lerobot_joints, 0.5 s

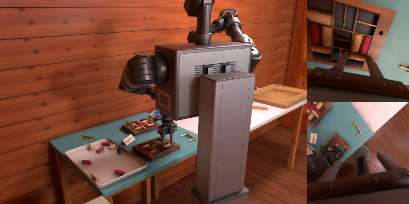R joints 120 26 -113 137 -65 12 -146, 380 -181 352, 0 0 -100, -27 -96 0, 110. L joints 71 -7 -116 83 -65 -16 16, 394 -23 39, 0 0 -100, 25 -97 0, 57. Torso joints 915. Base. Camera -851 641 766, 86 -40 -32, -43 -90 -1
{"right_j1.pos": 120.1, "right_j2.pos": 26.3, "right_j3.pos": -112.6, "right_j4.pos": 137.0, "right_j5.pos": -64.6, "right_j6.pos": 12.2, "right_j7.pos": -146.5, "right_grip.pos": 100, "left_j1.pos": 70.8, "left_j2.pos": -6.9, "left_j3.pos": -115.7, "left_j4.pos": 83.4, "left_j5.pos": -64.6, "left_j6.pos": -16.3, "left_j7.pos": 15.5, "left_grip.pos": 51, "t1.pos": 914.8, "forward.pos": 0.0, "left.pos": 0.0, "turn_left.pos": 0.0}

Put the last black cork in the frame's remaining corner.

{"right_j1.pos": 120.0, "right_j2.pos": 26.3, "right_j3.pos": -112.7, "right_j4.pos": 136.9, "right_j5.pos": -64.6, "right_j6.pos": 12.2, "right_j7.pos": -146.5, "right_grip.pos": 100, "left_j1.pos": 71.9, "left_j2.pos": -6.3, "left_j3.pos": -114.9, "left_j4.pos": 85.3, "left_j5.pos": -65.6, "left_j6.pos": -16.1, "left_j7.pos": 16.7, "left_grip.pos": 50, "t1.pos": 915.1, "forward.pos": 0.0, "left.pos": 0.0, "turn_left.pos": 0.0}
